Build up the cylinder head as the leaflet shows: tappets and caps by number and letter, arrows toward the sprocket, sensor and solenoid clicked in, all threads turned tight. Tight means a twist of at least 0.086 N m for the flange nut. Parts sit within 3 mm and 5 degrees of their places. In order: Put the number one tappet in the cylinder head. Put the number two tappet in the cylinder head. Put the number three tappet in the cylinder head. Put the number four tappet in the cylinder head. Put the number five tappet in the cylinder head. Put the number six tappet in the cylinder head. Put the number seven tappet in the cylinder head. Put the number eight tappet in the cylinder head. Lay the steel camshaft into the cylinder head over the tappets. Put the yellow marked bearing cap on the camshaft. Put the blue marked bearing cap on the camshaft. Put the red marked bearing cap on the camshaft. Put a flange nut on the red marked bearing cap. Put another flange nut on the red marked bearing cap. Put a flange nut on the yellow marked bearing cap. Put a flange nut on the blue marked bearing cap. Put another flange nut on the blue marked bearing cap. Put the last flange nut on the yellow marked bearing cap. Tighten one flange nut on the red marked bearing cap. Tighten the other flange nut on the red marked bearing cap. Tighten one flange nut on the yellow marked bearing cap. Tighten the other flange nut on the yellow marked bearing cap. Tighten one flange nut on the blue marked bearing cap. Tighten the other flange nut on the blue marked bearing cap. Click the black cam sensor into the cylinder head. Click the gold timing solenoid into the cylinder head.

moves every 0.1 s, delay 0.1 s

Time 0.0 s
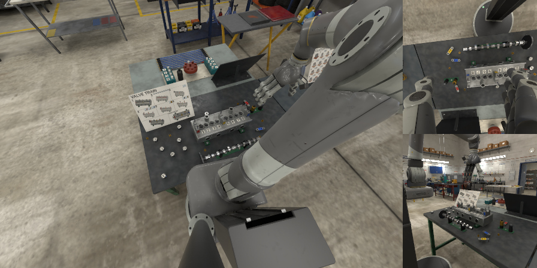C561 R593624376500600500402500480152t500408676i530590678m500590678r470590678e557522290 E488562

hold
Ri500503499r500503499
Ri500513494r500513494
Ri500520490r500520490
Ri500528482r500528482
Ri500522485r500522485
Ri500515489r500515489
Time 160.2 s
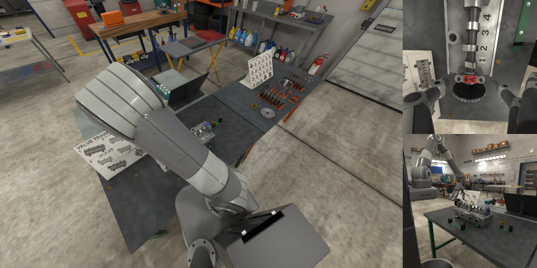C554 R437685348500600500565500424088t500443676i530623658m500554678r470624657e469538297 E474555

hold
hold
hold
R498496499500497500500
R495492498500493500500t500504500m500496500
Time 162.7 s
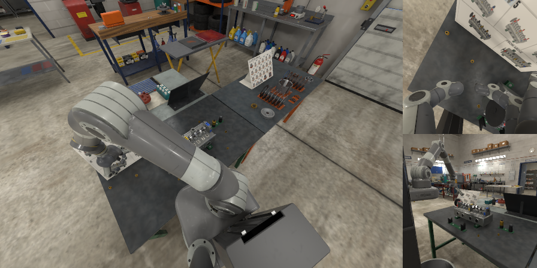C554 R385683326501600500522500598021t500475657i530624658m500519659r470623658e457549301 E474555

R475510489500469501500
R474511489500470501500i500502498
R474511489500470500500i500502498e487520509
R475511489500469500500
R475511489500469501500
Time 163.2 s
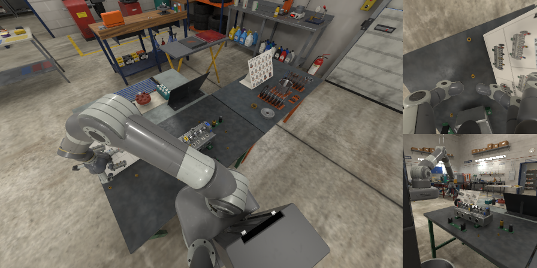C554 R371689320501600500462500593024t500475658i530623659m500522660r470624657e449560305 E474555

R475511489500470501500
R474511489500470501500i500503497
R474511489500469501500
R475511489500469500500
R476512489500470500500
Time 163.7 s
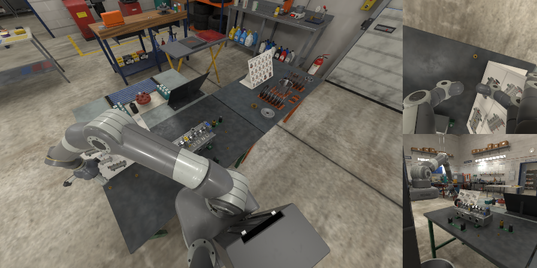C554 R356695313500600500416500555024t500475658i530623659m500522660r470624657e441573307 E474555

R478520490500474501500
R482530493500480501500
R490544496500488501500
R496553498500495501500
R499552500
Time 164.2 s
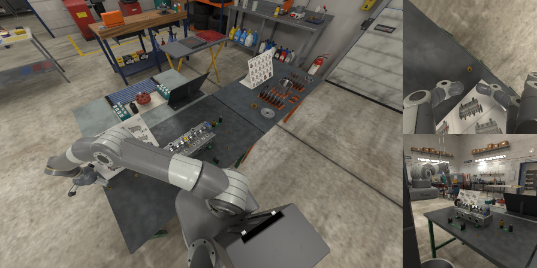C554 R347713309501600500402501519024t500475658i530622659m500522660r470625657e433592306 E474555

R500543501
R501530501
R501517500
R500507500
R500502500
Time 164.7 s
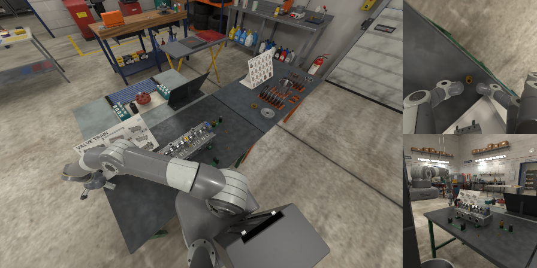C554 R347730309500600500402500519024t500475658i530622659m500522660r470625657e430608305 E474555

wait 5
R501500500
hold
hold
hold
R500505500
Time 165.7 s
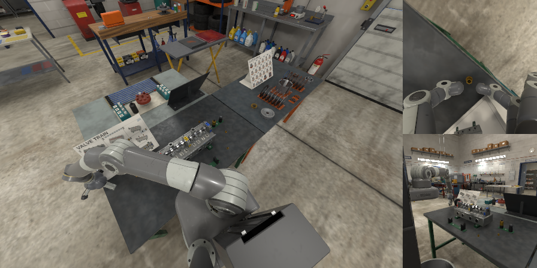C554 R347730309500600500402500519024t500475658i530622659m500522660r470625657e430608305 E474555

R501511499
R501513499
R500511500
R500509500
R501508500
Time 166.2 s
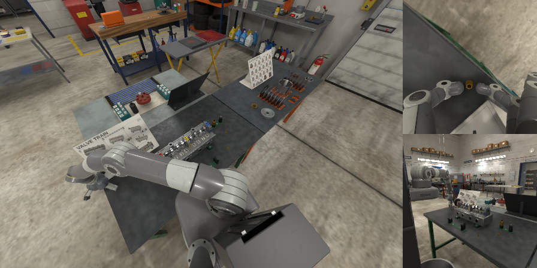C554 R347736309500600500402500519024t500475658i530622659m500522660r470625657e430612305 E474555

hold
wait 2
Rt500505500i500502498m500495500
hold
hold
Rt500503500m500495500
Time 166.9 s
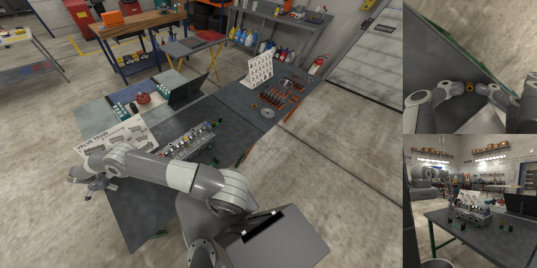C554 R347737309500600500402500519018t500478658i530622660m500519660r470625657e430613305 E474555

Rt500503500m500495500
hold
Rt500499500m500500501
R500501500t500500499i500502498m500498498r500498502
Rt500501499i500498502m500496498r500494505
Rt500502499i500495504r500493506
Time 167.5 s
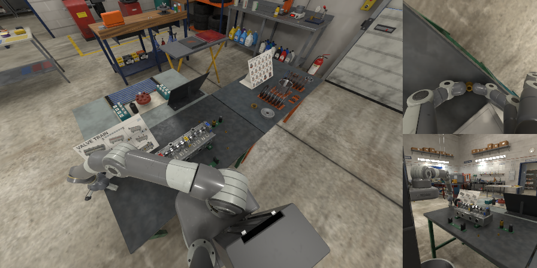C554 R347737309500600500402500519011t500481658i530621660m500515660r470624657e430613305 E474555

Rt500503499i500494505r500492506
Ri500494505m500496499r500492506
Ri500494504r500492506
Ri500496503r500492505
Ri500497502r500492505
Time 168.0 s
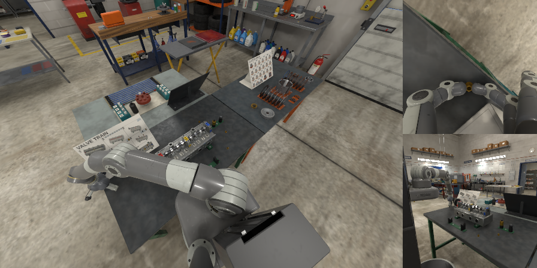C554 R347737309500600500402500519009t500481657i530612668m500513660r470614665e430614305 E474555

R501498500i500496502r500492505
R501494500t500503499i500499501m500496498r500492505
R501486500i500498501m500495498r500492505
R501476501i500497502r500492505
R502462501i500500499r500494504
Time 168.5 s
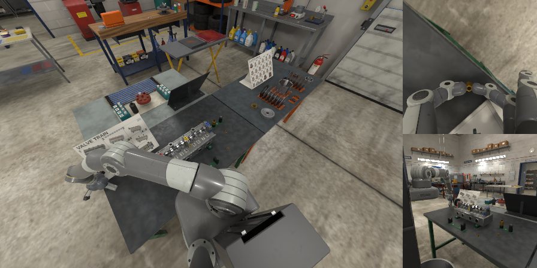C554 R348733309500600500402500519009t500481657i530608670m500514660r470605671e430610305 E474555

R505448502500501500500
R516445506500504500500
R532453512500507499500e522443515
R545463516500508499500
R551469518500509499500
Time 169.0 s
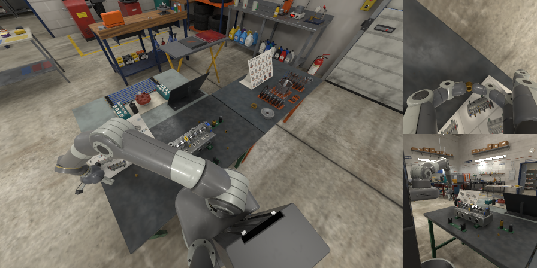C554 R357707313499600500404499526009t500481657i530604672m500513660r470601674e437584309 E474555

R554472519499511499500
R554473519499511498500
R554473520500511498500
R554473520500511499500
R555473520499511499500
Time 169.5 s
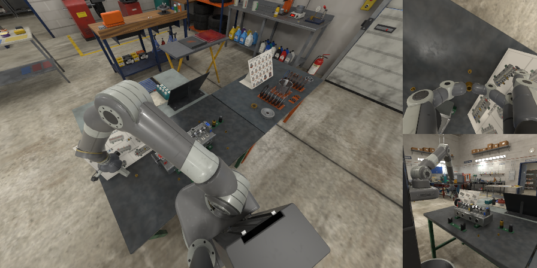C554 R387692323499600501411499545009t500481657i530605672m500513660r470601674e456556314 E474555

R555474520499510499500
R555477521500511498500
R556482521500511498500
R557490520499511499500
R558501521499511499500
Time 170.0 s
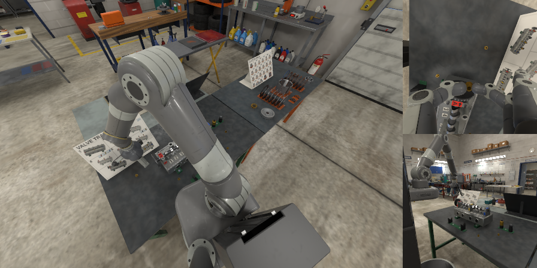C554 R417680334499600501422499562009t500481657i530605672m500513660r470601674e478538314 E474555

R553509520500510499500
R543512516500508499500
R530513510500506499500
R516512506
R505509502
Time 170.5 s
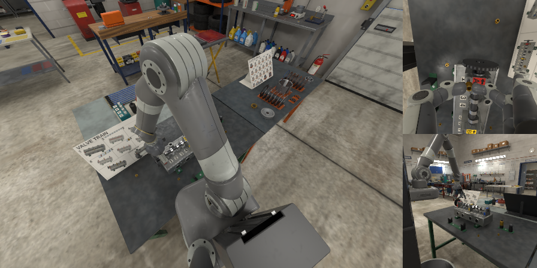C554 R440685342499600500432500574009t500481657i530605672m500513660r470601674e489533316 E474555

R500505500
R500502500
hold
R500500500
hold
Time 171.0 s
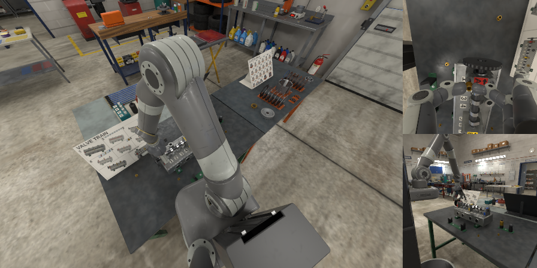C554 R441687343500600500432500574009t500481657i530605672m500513660r470601674e488534317 E474555

hold
hold
R500503500
R500507500
R500507500
R500506500
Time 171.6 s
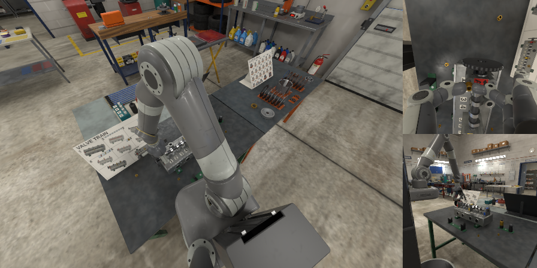C554 R441689343500600500432500573009t500481657i530605672m500513660r470601674e486535318 E474555

R500505500
R500504500500503500500
R500502500500514500500
R500501500500526500500
R500501500500531500500
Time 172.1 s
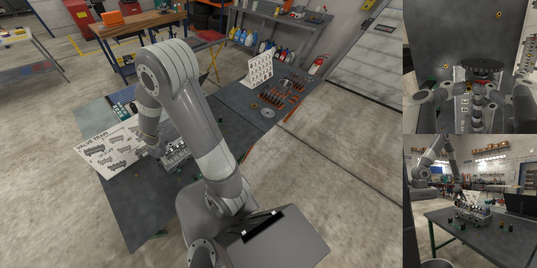C554 R441691343500600500440500580009t500481657i530605672m500513660r470601674e484536318 E474555

R500500500500530500500
R500500500500520500500
R500500500500509500500
R500500500500503500500
hold
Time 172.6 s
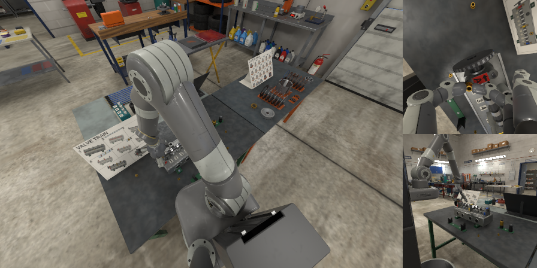C554 R441691343500600500478500598009t500481657i530605672m500513660r470601674e482536315 E474555

hold
Rt500501500i500503498m500497499
Rt500499500i500501500m500499500
Rt500498500m500502500
Rt500497500m500503500
R500500500t500496500m500504500
Rt500496500i500506496m500506500r500507496
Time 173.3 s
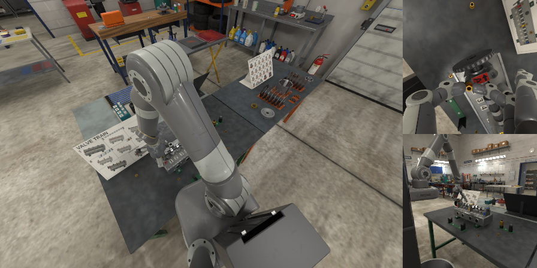C554 R441691343500600500478500598012t500479658i530605672m500515660r470601674e482536315 E474555

Rt500498500i500512491r500515490
Ri500515489r500516489
Ri500512491r500516489
Ri500509493r500511492
R500497500i500505496r500507494
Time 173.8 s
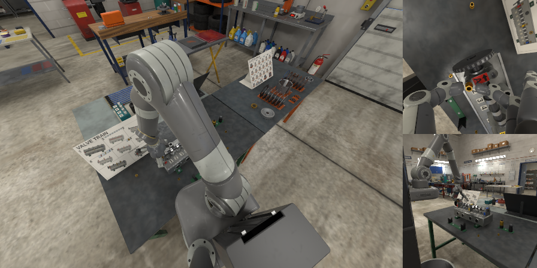C554 R441691343500600500478500598021t500476657i530619662m500521660r470617663e482536315 E474555

R500492500i500503497r500503497
R500488500i500502498
R501486500
R500489500r500503497
R500495500
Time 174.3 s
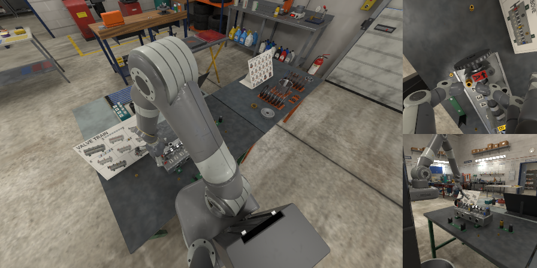C554 R441686343500600500478500598021t500476657i530624658m500521660r470620661e485534313 E474555

Rr500503497
Rr500503497
Rr500503497
R499498499500499500500r500503497
R496495499500497500500r500503497
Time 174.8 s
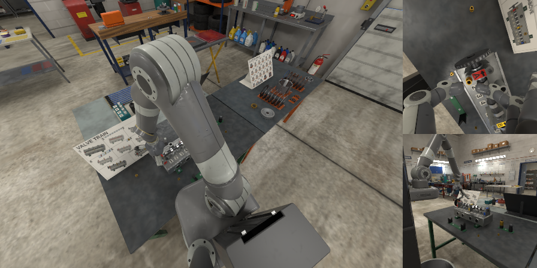C554 R441685343500600500478500598021t500476657i530624657m500521660r470617663e486533312 E474555

R489493497500491500500t500499501m500502500
R479493495500484500500r500505496
R471493493500478500500t500499500m500501500
R465493492500473500500
R464496491500471500500r500505496
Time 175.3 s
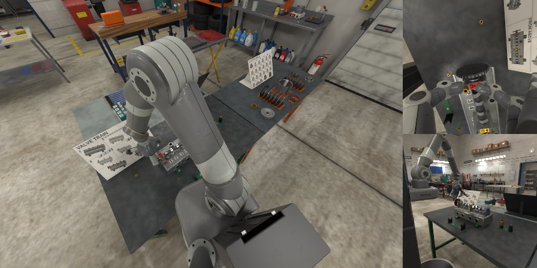C554 R430681340500600500451500587024t500476658i530624657m500523660r470620662e485533312 E474555

R466501491500471500500r500504496
R468506492500471500500
R470512493500470500500r500504496
R473518494500470500500e483519518
R475523494500471501500e482522518
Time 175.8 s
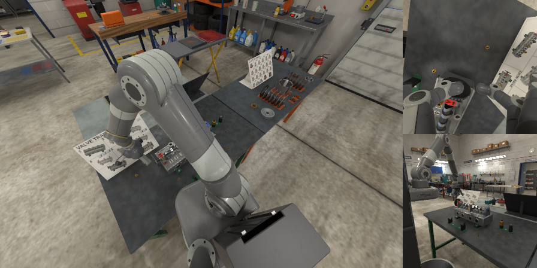C554 R412684336501600500411501546024t500475658i530624657m500522660r470621661e476540316 E474555

R477528495500471501500
R479532495500471501500
R480534495500471501500r500505496
R481535495500471501500
R481536495500471501500r500503497
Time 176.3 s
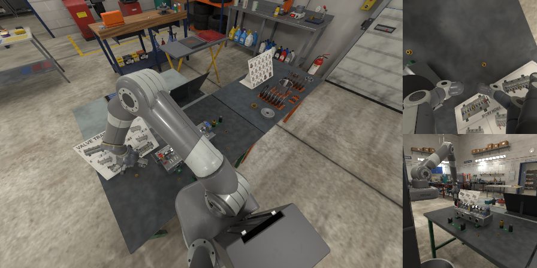C554 R400701333500600500400500490024t500475658i530624657m500522660r470623658e464555325 E474555

R481536495500471501500
R481535495500471501500
R481533496501472501500
R484531496501475501500
R487527496500480501500
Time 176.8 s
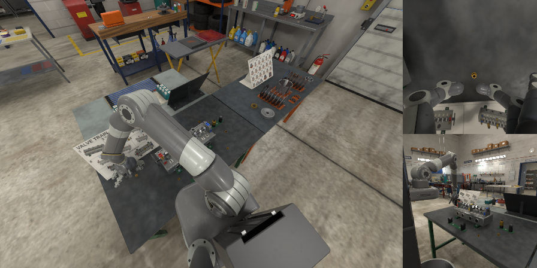C554 R389721330500600500421500439024t500475658i530624657m500522660r470625657e453574331 E474555

R492521498500487501500
R496515500
R499509500500499500500
R500503500
R501501500
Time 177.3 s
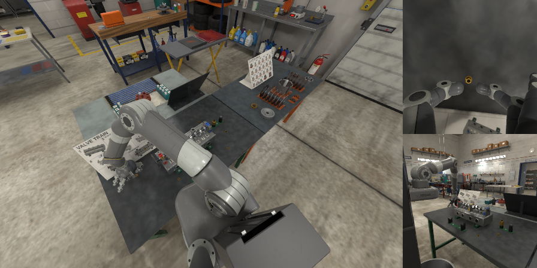C554 R386730330501600500432500427024t500475658i530624657m500522660r470625657e449584332 E474555

hold
hold
R500500500
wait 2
R500505500500501500500
R500510501500503500500
